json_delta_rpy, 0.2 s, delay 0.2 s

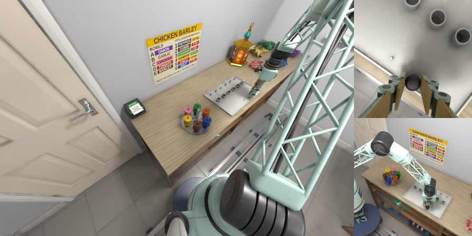R 747 -472 53, 0 0 -100, 89 -46 0, 33. Base. Camera 53 205 735, 58 -4 -82, -7 -100 0

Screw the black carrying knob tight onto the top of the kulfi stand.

{"arm": {"position": {"x": -11.7, "y": 27.3, "z": 22.8}, "rotation": {"roll": 0.0, "pitch": -0.3, "yaw": 6.6}, "grip": 0.14}}
